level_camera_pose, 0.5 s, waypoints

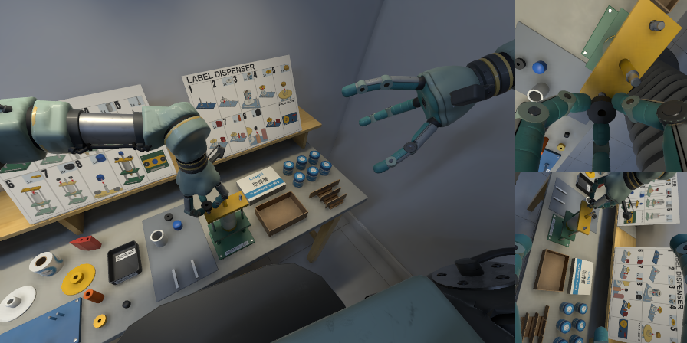R 202 227 325, -79 60 12, -16 -40 90, 142, tips 0 -82 147, 71 41 147, -71 41 147. L -134 456 304, -1 100 0, 100 1 3, 25, tips 0 21 146, 17 -10 145, -18 -10 145. Base. Camera 1499, 0 73 68, 100 0 0
R551557331421560512484460590142t500500500i500500500m500500500 L467614326499600500600501503025t500500500i500500500m500500500 B500500500

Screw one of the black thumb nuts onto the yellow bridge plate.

L467615326500600500600500502010t500493497i492504496m510507495
